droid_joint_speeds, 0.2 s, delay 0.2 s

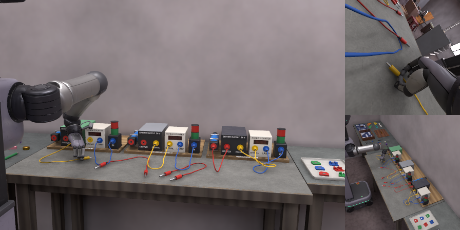R joints 101 16 48 79 121 91 14, 444 -107 -1, 0 0 -100, -82 -57 0, 0, tips 15 30 90, 16 43 91, 5 37 53, -9 35 47. Torso joints 708. Base. Camera -897 -689 469, 97 14 -19, 15 -99 1

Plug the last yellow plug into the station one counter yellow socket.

[0.38, -0.02, 0.07, 0.39, -0.33, 0.16, -0.57, 1.00, 0.000, 0.000, 0.000, 0.000, 0.000, 0.000, 0.000, 0.000, 0.000, 0.000, 0.000, 0.000, 0.000, 0.000, 0.000, 0.00]
